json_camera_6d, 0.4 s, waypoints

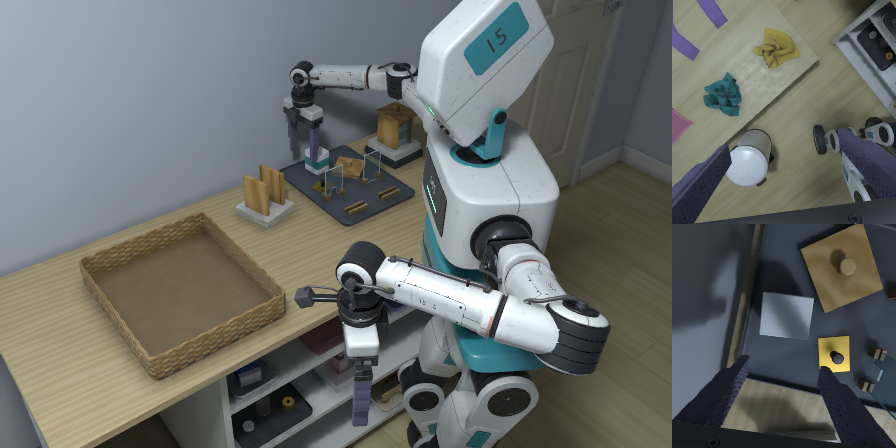R -100 -224 2111, -2 80 60, 69 45 -57, 82. L 33 269 1143, -2 80 60, -8 -60 79, 128. Base. Camera 1196, 2 -80 -60
{"right": {"position": [-0.100, -0.224, 2.111], "rotation": [0.724, -0.406, 0.558, 0.690, 0.446, -0.570], "gripper": 0.082}, "left": {"position": [0.033, 0.269, 1.143], "rotation": [-0.997, 0.036, -0.074, -0.080, -0.603, 0.794], "gripper": 0.128}, "base": [0.000, 0.000, 0.000]}

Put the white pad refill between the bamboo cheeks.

{"right": {"position": [-0.061, -0.255, 2.146], "rotation": [0.705, -0.418, 0.573, 0.709, 0.435, -0.555], "gripper": 0.082}, "left": {"position": [0.033, 0.269, 1.143], "rotation": [-0.997, 0.036, -0.074, -0.080, -0.603, 0.794], "gripper": 0.128}, "base": [0.000, 0.000, 0.000]}
